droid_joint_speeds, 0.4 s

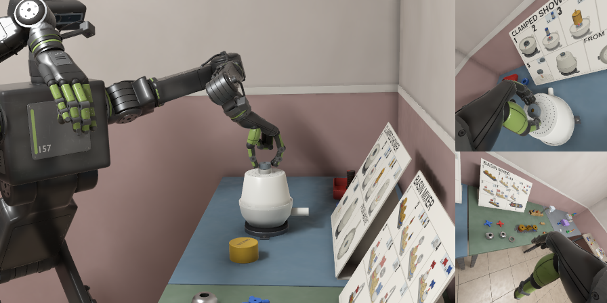R joints 112 37 -74 92 -101 97 -127, 520 -158 375, 0 0 -100, 100 0 0, 96, tips 15 -12 123, 21 106 124, 4 106 125, -13 107 122, -28 104 102. L joints 124 66 -120 116 69 -101 114, 436 398 183, 0 0 -100, -35 -94 0, 36, tips 14 -21 125, 24 -72 125, 6 -72 125, -10 -40 66, -21 -39 60. Torso joints 365. Base. Camera 1690 -722 586, -76 61 -22, 63 78 -4

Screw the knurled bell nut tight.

[0.00, 0.01, 0.00, 0.02, 0.00, 0.00, 0.01, 0.00, 0.000, 0.000, 0.000, 0.000, 0.000, 0.000, 0.000, 0.000, 0.000, 0.000, 0.000, 0.000, 0.000, 0.000, 0.000, -0.10, -0.52, -0.14, -0.74, 0.85, -0.42, 1.44, 0.75, 0.001, -0.017, -0.001, 0.000, 0.019, 0.001, 0.001, 0.016, 0.001, 0.000, 0.000, 0.002, 0.000, 0.000, 0.000, 0.002, 0.000, 0.000, 0.000]
